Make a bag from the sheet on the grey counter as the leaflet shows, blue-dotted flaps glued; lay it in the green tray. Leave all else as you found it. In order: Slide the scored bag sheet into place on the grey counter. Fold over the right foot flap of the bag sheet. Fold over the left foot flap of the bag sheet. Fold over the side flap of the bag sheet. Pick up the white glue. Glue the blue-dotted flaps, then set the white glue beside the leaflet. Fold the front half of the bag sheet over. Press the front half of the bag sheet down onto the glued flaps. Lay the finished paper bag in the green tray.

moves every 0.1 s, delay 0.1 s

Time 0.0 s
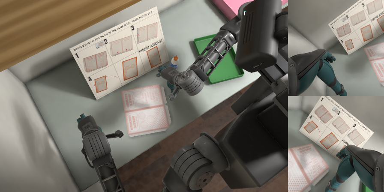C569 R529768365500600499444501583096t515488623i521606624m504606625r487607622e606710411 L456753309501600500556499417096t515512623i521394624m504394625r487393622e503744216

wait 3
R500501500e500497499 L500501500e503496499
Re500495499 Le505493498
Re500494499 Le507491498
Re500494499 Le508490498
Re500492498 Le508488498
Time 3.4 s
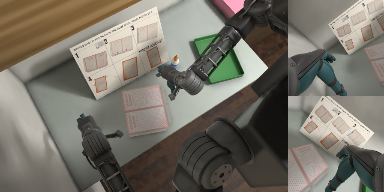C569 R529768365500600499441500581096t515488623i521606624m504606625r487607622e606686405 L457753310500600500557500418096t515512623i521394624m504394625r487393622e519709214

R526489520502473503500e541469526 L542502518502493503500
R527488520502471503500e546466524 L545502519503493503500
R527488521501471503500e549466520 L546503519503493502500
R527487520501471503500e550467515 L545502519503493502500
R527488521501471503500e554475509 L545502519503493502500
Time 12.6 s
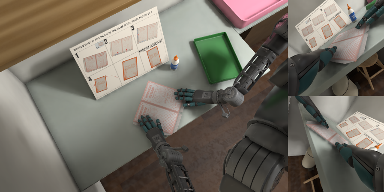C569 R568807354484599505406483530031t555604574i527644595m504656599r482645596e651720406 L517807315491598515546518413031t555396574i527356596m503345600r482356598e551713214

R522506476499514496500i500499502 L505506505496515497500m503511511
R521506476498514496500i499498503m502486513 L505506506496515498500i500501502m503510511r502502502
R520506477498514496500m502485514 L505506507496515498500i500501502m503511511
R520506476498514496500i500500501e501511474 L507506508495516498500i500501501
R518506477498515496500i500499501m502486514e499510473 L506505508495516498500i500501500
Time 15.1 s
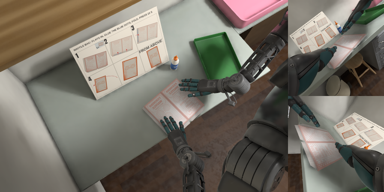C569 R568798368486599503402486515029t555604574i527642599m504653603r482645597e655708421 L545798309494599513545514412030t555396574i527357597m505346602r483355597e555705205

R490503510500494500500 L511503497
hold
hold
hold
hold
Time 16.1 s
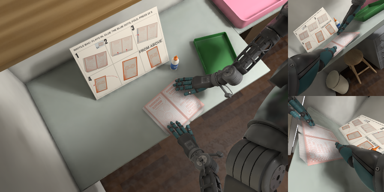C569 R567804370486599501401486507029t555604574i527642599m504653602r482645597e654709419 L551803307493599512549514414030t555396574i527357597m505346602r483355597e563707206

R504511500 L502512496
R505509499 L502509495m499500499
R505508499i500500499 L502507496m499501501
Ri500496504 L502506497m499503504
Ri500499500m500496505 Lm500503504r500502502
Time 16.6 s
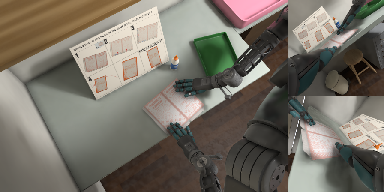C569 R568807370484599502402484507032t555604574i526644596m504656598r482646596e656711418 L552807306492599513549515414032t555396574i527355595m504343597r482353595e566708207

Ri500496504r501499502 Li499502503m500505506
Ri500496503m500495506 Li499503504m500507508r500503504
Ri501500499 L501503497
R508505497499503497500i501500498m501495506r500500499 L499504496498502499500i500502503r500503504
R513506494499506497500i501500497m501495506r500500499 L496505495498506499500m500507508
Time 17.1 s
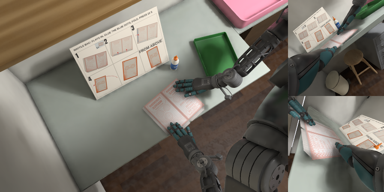C569 R567807370483599502402483507031t555604574i526643597m504655600r483645597e656711417 L552807306492599514549516414032t555396574i527355596m504344598r482354596e566708206

R518506491500510497500i500496502e505506493 L492505496498510499500i500502502
R520505489500512497500i500499499m500492508r500498502 L489505497498512498500i500503503m499507509
R520504488500514497500i500498500m499491509 L488505499497513498500i500503503m499508509
R520504487499514497500i500500499m499492509r500498503 L487505500496513498500i499503503m499509509
R520504486499514498500m499493508 L487505501496513498500m499507508
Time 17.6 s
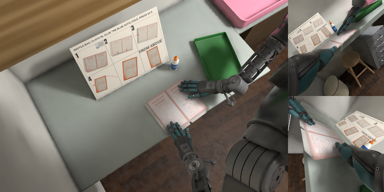C569 R574807366484599505405484526031t555604574i527644594m505656598r482646596e661715412 L547807306494598516531518407030t556396574i527357598m504345600r483355598e553706206

R519505486499514498500m499490511 L486506502496513498500i499501501m499508509
R518504486499514498500i500499502m499491510r500496504 L487506503496513499500i499501500r499501500
R516504486499514497500i500498503r500496505 L486506504496513499500i499501499
R516504485499514497500i500498504m500491511e501510483 L487506505495513499500r500501500
R515504485499514497500i500500502m500490511r500496505 L487505505495512499500i499500498m500508508r500501501
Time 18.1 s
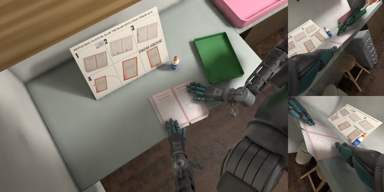C569 R581807360485599508414483548031t555604574i527644595m504656598r482646596e664721403 L540807308498598518507518402030t555396574i527357598m504346601r482356598e535703210

R513504487498512497500i500499502m500489512r500497504 L490505505495510499500
R511505489498509497500i500500501m500489512 L493505504495508499500i500498497m499509509r500500501
R508505493i500499502m500487513r500498503
Rm500487514r501497504 Li500500501r500501502
Ri500498503m500486514r501496504 L502506498496500499500i500500502m498510510r500501501
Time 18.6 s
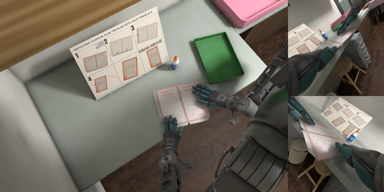C569 R585807356486599511422483560031t555604574i527644596m504656599r482646597e664723398 L536807311500598517493517402031t555396574i527356594m505346600r482355598e525701215

Ri500499502 Li500501503
Ri500498502m500486514r500497503 Lr500501500
Ri499496505m500486514r500496503 L502504498m498510511
Ri500499501m500485514 L502496498
L503486499m498510511r500502502
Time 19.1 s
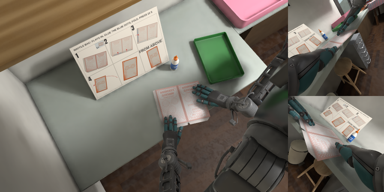C569 R584807356486598511422482560030t555604574i527643598m504654601r482644598e664723398 L536807311501598518493518402030t555396574i526356597m505346601r482356598e524700215

R506506497 L507477505496497500500m498509509r500499500
Ri500500499m500486514r500499502 L513472513498495500500m499508507
L526472528500491500500m501496496
Ri500500498r501499502 L536476539501488500500m501491490e512523511
Ri500500498r501498502 L542479546502486500500m501492492e521535517
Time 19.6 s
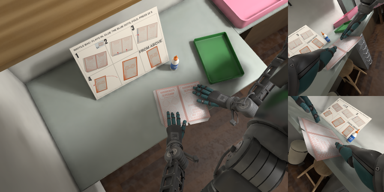C569 R585807355486598511422482560030t555604574i527643598m504654601r482644599e664723398 L541796317499599515500515401025t555396574i526356597m503357612r482355598e520697216

Ri500500498 L540481545503486500500m501495494e527539520
Ri500500497r500499501 L535487538502487500500
Rm499486513 L527493529502490500500
Ri500499499 L515498516
Ri500501498r500499501 L505500505501498500500
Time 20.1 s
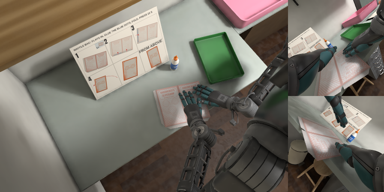C569 R585807355486598511422482560030t555604574i527642596m505654601r483644598e664723398 L560788339496598518523519405029t556396574i526356597m505347602r482355598e534716227

Ri500501500m499485514
Ri500501501m499484514 L501500499500500500500
Rr500499501
Rm499484515
Rm499484515
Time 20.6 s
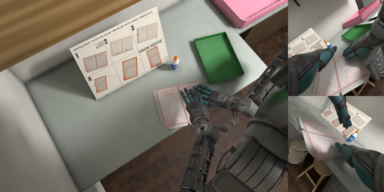C569 R585807355486598511422482560030t555604574i527644596m504654601r482644598e664723398 L560788340495598519524519405029t555396574i526356597m505347602r482355598e535716227

Rm500483515
Rm500484515 L501501499
Rm500483516
L501501498
L501501499
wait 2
Lt503502501i500502502m500500501
Rm499482516 Lt519519511i498510510m500506506r500502502
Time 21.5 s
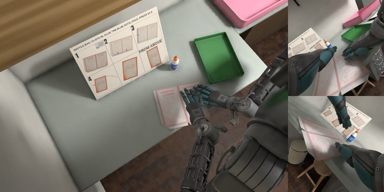C569 R585807355486598511422482560030t555604574i527644596m504654601r482644598e664723398 L560788339495598519523519405030t556397574i526357597m505347602r482355598e535717227

Lt521547530i497517517m499519516r502511510
Rm499482517 Lt500575543i495531522m499531518r503518515
Lt456589539i497524516m499531514r504532519
Lt446570521m500524508r503525513
Lt456541504i499509504m500516504r502517507
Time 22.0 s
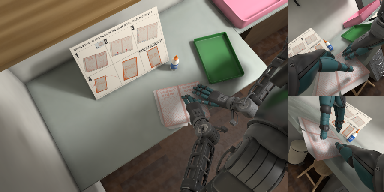C569 R585807355486598511422482560030t555604574i527644597m504654601r482644598e664723398 L560788340495598519523519405093t538494626i522389622m504385623r487387619e535717227

Rr500500501 Lt479518497r501507503
Lt490507498
L501503498
Rm500482516 L502508497
Rr500498502 L502511497
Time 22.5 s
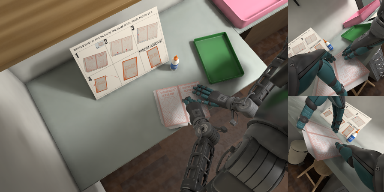C569 R585807355486598511422482560030t555604574i527644597m504654602r482645598e664723398 L560789339495598519523519405096t516512623i521395624m504393625r487393622e535717227

L501511499500501500500
Rr500499501 L500510500
Rr500501499 L501508501
L500506503
L499503505
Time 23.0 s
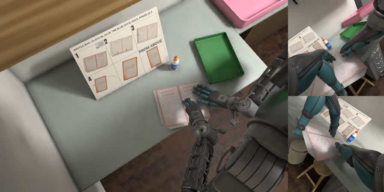C569 R585807355486598511422482560030t555604574i527644597m504654602r482645598e664723398 L560794339495598519523519405096t515512623i521395624m504393625r487394622e536718227

L499500508
Rr500500499 L499499510
Rm500481516 L498497510
L498495509t500496502
L499495508t500496501
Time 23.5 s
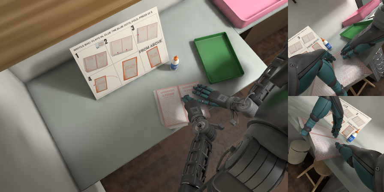C569 R585807355486598511422482560030t555604574i527644597m504653602r482645597e664723398 L559793344495598519523519404096t515513623i521395624m504393625r487394622e536720231

L499496508
Rr500500501 L499498508
Rm500481517 L499501508t500497501
L500507505e499503508
L500514502
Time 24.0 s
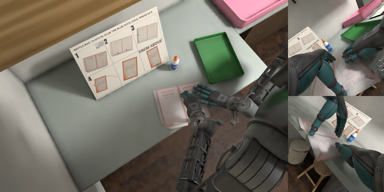C569 R585807356486598511422482560030t555604574i527644597m504653601r482645597e664723398 L558792348495598519523519404096t515512623i521395624m504393625r487394622e535721234

Rr500500499 L500516500
L501517497
Rr500500499
L500516493t501492503
Rm499482517 Lt502492503
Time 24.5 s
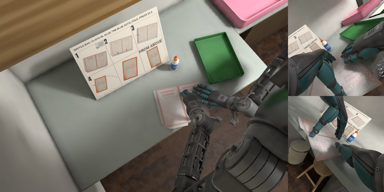C569 R585807356486598511422482560030t555604574i527644597m505653602r482645597e664723398 L558794350497599515522516404096t513515622i521395624m504393625r487394622e534721237

Lt503492503
Lt503492503
Rm499483516 Lt503492503
Lt504492503
Rr500500501 L499510494t504491503
Rm499483515 L499504494
L496496493
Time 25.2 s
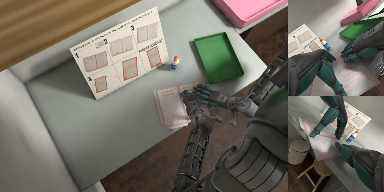C569 R585807355486598511422482560030t555604574i527644597m504654602r482645597e664724398 L558794349497599514522515404096t514512623i521395624m504393625r487394622e533721237

L490488490505500502500t503494502
Rm500481516 L478485483504502502500t502497501
L464489472502505501500t499504499
L459496469501505501500t498506498
L464503473501505501500t497506498e478471482
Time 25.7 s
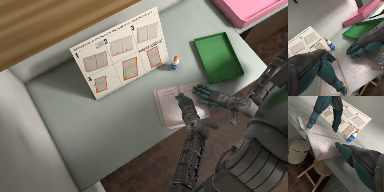C569 R585807356486598511422482560030t555604574i527644597m504653602r482645598e664723398 L547789340495598518518519403096t517507625i521395624m504393625r488394622e525710226

Rm500481516 L479506482
Rm500481517 L489504492500501500500
hold
Rm500481517
Rm500481517
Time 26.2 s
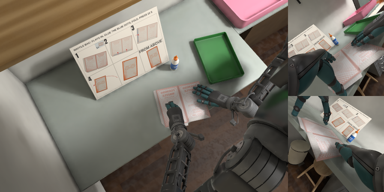C569 R585807355486598511422482560030t555604574i527644597m504653602r482645598e664723398 L539790334496598519515519403096t515512623i521395624m504393625r488394622e522706223

L501503499
L501508499
L501510500
L501509501
L500506503
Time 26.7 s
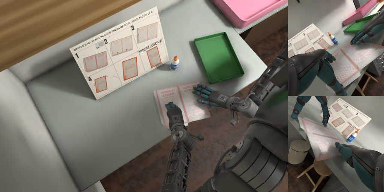C569 R585807355486598511422482560030t555604574i527644597m504653602r482645598e664723398 L539793334496598519515519403096t515512623i521395624m504393625r488394622e523707224

L499503506
L498502508
L498501510
L498499510t500495502
L498496510t501492503
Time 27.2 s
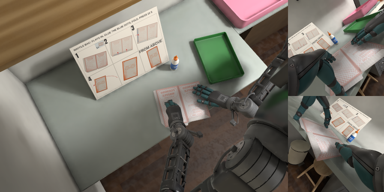C569 R585807355486598511422482560030t555604574i527644597m504654602r482645598e664723398 L538794338496598518515518403096t514518621i521395624m504393625r488394622e522709228

L499494509t501491503
L499495509t501492503
L499498509
L499502508
L499507506t501497501
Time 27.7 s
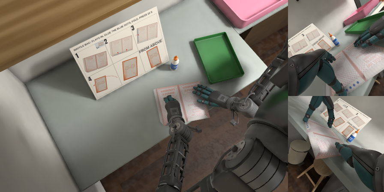C569 R585807355486598511422482560030t555604574i527644597m504653602r482645598e664723398 L537792342496598519515519403096t515510624i521395624m504393625r488394622e521710231

L500514502t501499501
L501515500
Rm501481516 L501516497t501497501
L500516495
hold
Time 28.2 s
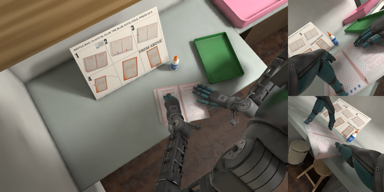C569 R585807356485598512422481560029t555604574i527644597m504652603r482645598e664723398 L537794345496599517514517402096t514514622i521395624m504393625r488394622e521711234

Lt502494502
Lt502493502
hold
Lt499495501
Rm501482516 Lt503496501
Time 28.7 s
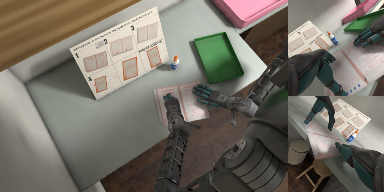C569 R585807356485598512422481560029t555604574i527644597m504652603r482645598e664723398 L537794344496599515514515402096t513514622i521395624m504394625r488394622e520711234

Rm501483516 L499510494t499495501
Rm501483515 L499504494t505495502
L498497497505502501500t501495502
L496490500505505500500t504497501
L496487503504511499500t505498501
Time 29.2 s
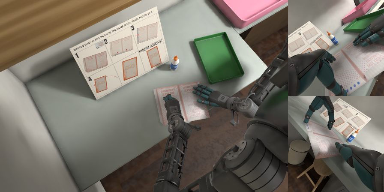C569 R585807355486598512422481560030t555604574i527644597m504653602r482645598e664724398 L537793343496599515512516402096t515510623i521395624m504394625r488394622e519710233

L496491503501518498500t501502500
L495495504500523498500t498503500
L494497503500522498500
L495498503499520498500t498501500
Rm501483515 L495499503499519498500
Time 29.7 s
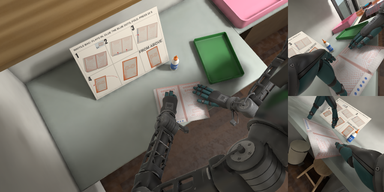C569 R585807355486598511422482560030t555604574i527644597m504653602r482645598e664723398 L535789345505598517478518404096t515512623i521395624m504394625r488394622e501696244

L494499504499519498500
L494500502498519498500
L494500503498519498500
L494499503498520499500
L493499503498524498500e497463568
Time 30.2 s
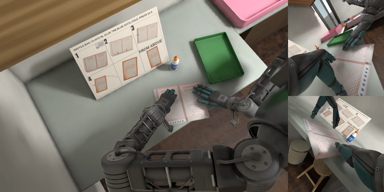C569 R585807355486598511422482560030t555604574i527644597m504653602r482645598e664723398 L532789347513598513447518417096t515512623i521395624m504394625r488394622e488676272

L492500505498526498500e504475558
L493505504498523498500e508492541
L497509502498518499500e509504527
L499507500498510500500e506505515
Le502502505
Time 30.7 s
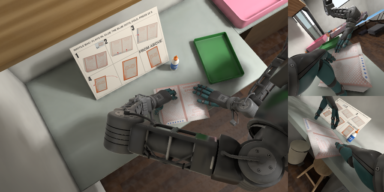C569 R585807355486598511422482560030t555604574i527644597m505653602r482645598e664723398 L529790349518598505423518439096t515512623i521395624m504394625r488394622e490670290

hold
Rm500483516
hold
hold
L500504502500501499500
Rm500483515 L499508506500504499500e505511505
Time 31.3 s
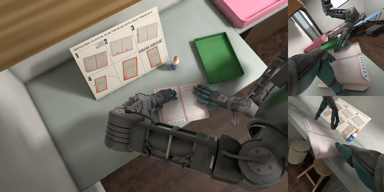C569 R585807355486598511422482560030t555604574i527644597m504654602r482645598e664723398 L529791349518598504422517439096t515512623i521395624m504394625r488394622e491671291

Rm501483515 L500510506500504500500e505514504
L502509503e503511500
L505506501e501508497
Rm501483516 L507503500e501506498
L510502500e501505498
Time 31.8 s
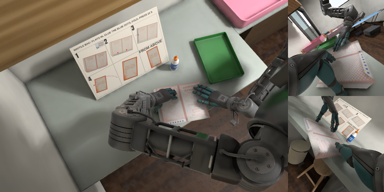C569 R585807355486598511422482560030t555604574i527644597m504654602r482645598e664723398 L529794351518598504420517442096t515514622i521395624m504394625r488394622e492675292

L512501501t501497501e501505498
L512499501t502496502e500504498
L511496501t502494502e499501496
L512494501e498500496
L511496501t503491503e499501496
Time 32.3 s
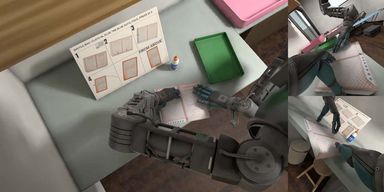C569 R585807355486598511422482560030t555604574i527644597m504654602r482645598e664723398 L534793352518598503420517443096t514516621i521395624m504394625r488394622e492676291

L510499501e500503497
Rm501483515 L509502501t501494502e501505497
L507508500e503512498
Rm501482515 L504515499t501498501e505517496
L501515500e505517496
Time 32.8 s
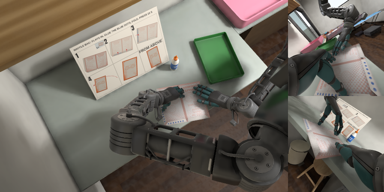C569 R585807355486598511422482560030t555604574i527644597m504653602r482645598e664723398 L538793353519598504420517442096t516510623i521395624m504394625r488394622e493679290

L500517497
Rm501482515 L499517494t498496501
Rm500482516 Lt496495501
Lt495495501
Rm500482516 Lt494495501
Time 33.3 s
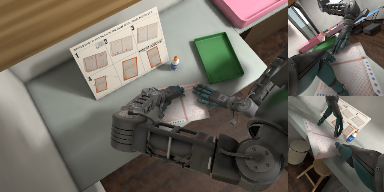C569 R585807356485598512422481560030t555604574i527644597m505653602r482645598e664723398 L538794354514599501420512442096t519513623i521395624m504394625r488394622e493677292

hold
Lt494496501
Lt494494501i500501500m500501500r500501500
L499509495t496483501i500512501m500512500r500512500
L499499495t497484501i500514501
Rm500482517 L500487498504500493500t498485501i500513500m500512500r500510499
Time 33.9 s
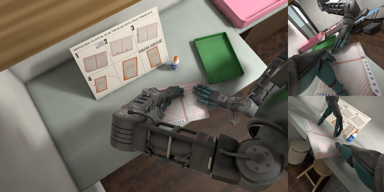C569 R585807356486598512422481560030t555604574i527644597m505653602r482645598e664724398 L538794353513599500420511441096t517510624i521399625m504397625r488397622e493677292

L503475504504499493500t499493501i500502500m500501500r500506499
L498473506502492490500t500483500i500509500m500506500r500505500
L496480508501483484500t501472497i500516499m500510499
Rm501483516 L496489508501477480500t500501500i500501500m500505500r500502500
L495492510501475479500
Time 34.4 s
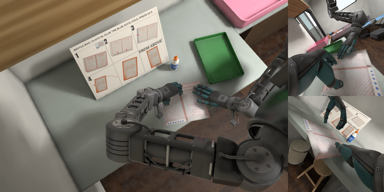C569 R585807355486598511422482560030t555604574i527644597m504653602r482645598e664724398 L537784356530595508434527430045t515478624i521421625m504414625r488410622e490679279

Rm501482516 L494493512501475479500
Rm501481516 L494493512500474479500
L495494512500474479500
Rm501483515 L496494512501475479500
L497494512501475480500
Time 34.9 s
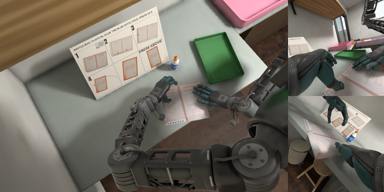C569 R585807355486598511422482560030t555604574i527644597m504653602r482645598e664723398 L535779363555579529484543411067t515494625i521412626m504412625r488411621e495692265

L497494511501474480500
L498495511501474479500
L499497511501474479500
L500498513500475480500
L501499514500475480500
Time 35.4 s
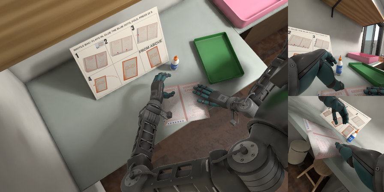C569 R585807355486598511422482560030t555604574i527644597m504653602r482645598e664723398 L534776370560556557540540418067t515494625i521412626m504412625r488411621e507707252

L502500518501474479500e544536487
L504503522501474479500e554540493
L505505525500474480500
L506507525500474480500
L506508523500476481500
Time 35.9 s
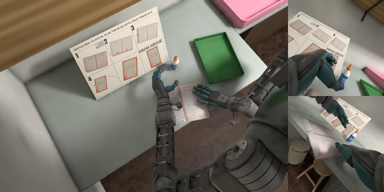C569 R585807355486598511422482560030t555604574i527644597m504653602r482645598e664724398 L534776382546536581582518446067t515494625i521412626m504412625r488411621e536727250

L506508521500479483500
L505506515500485489500
hold
hold
hold
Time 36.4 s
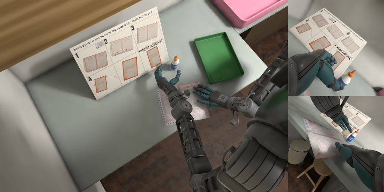C569 R585807355486598511422482560030t555604574i527644597m505653602r482645598e664723398 L534779389530528591595500469067t515494625i521412626m504412625r488411621e558733256

hold
hold
hold
Rm501484515 L501499500
hold
hold
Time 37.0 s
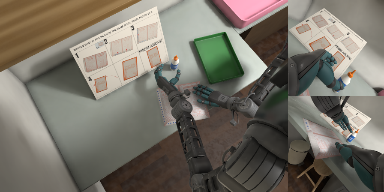C569 R585807355486598511422482560030t555604574i527644597m504653602r482645598e664723398 L535778389530528591595500469067t515494625i521412626m504412625r488411621e559733256

Rm501483515 L500501500
hold
L501501502t500497500i500504500m500505500r500505500
L505505509
L509510518i500504500m500505500r500505500
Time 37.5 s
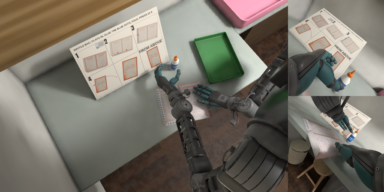C569 R585807355486598511422482560030t555604574i527644597m504654602r482645598e664723398 L535778390530528591595500469064t515493625i521414626m504414625r488414621e559734258

L511512522t500497500i500504500m500505500r500505500
L511513522i500504500m500505500r500505500
L511513521i500505500m500505500r500505500
L510511520t500497500i500505500m500505500r500505500
Rm501483516 L507507512i500505500m500505500r500505500
